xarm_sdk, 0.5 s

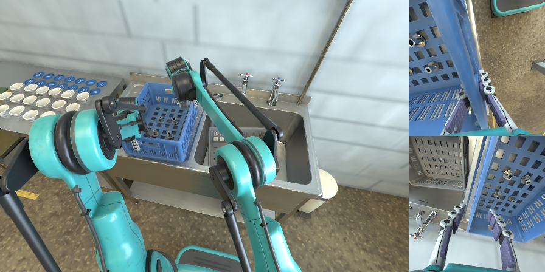R 698 242 223, 37 3 -93, -8 100 0, 56. L 498 434 105, 2 15 -99, -100 -4 -3, 10. Camera 50 20 827, 61 14 -78, 22 -98 0
right.set_servo_cartesian([697.7, 242.2, 223.0, -179.8, 21.9, -175.2])
right.set_gripper_position(408)
left.set_servo_cartesian([497.8, 433.6, 105.3, -178.4, 8.4, -87.2])
left.set_gripper_position(70)

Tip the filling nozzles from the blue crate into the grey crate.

right.set_servo_cartesian([729.5, 238.5, 134.4, -179.6, 21.3, -176.7])
right.set_gripper_position(247)
left.set_servo_cartesian([496.8, 433.0, 107.3, -181.1, 7.9, -87.6])
left.set_gripper_position(0)
